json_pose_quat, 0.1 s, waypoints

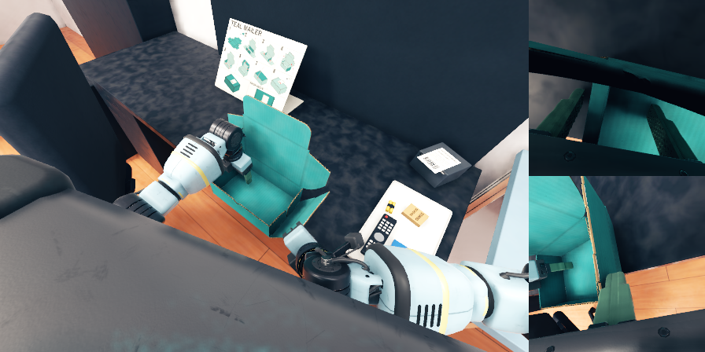R 372 21 864, 65 27 -71, -26 -80 -54, 0. L 558 281 756, 14 -4 -99, -32 -95 -1, 76. Base. Head 21 53. Camera 135 26 1385, 56 22 -80, 36 -93 0
{"right": {"position": [0.372, 0.021, 0.864], "rotation": [0.224, -0.897, 0.224, -0.307], "gripper": 0.000}, "left": {"position": [0.558, 0.281, 0.756], "rotation": [0.008, 0.984, -0.165, 0.071], "gripper": 0.076}, "base": [0.000, 0.000, 0.000], "head": [0.366, 0.924]}

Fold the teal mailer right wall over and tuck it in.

{"right": {"position": [0.429, 0.000, 0.861], "rotation": [0.254, -0.929, 0.189, -0.190]}, "left": {"position": [0.557, 0.281, 0.740], "rotation": [-0.007, 0.984, -0.161, 0.075]}, "head": [0.362, 0.924]}
